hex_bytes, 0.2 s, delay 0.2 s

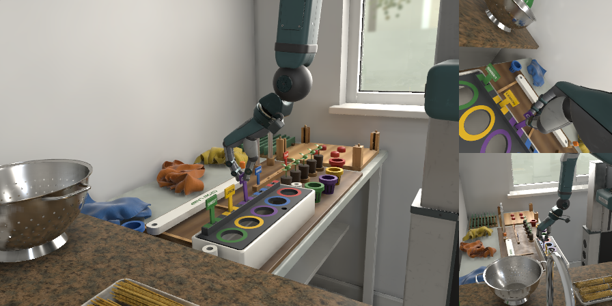R 19 265 799, 4 99 13, -91 -1 42, 0, tips 16 40 124, 21 55 125, 4 52 126. Base. Camera 427, -1 26 97, 100 4 0

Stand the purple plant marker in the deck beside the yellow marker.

7FF7FD862802800810FFF800800800800800800800800800800800800
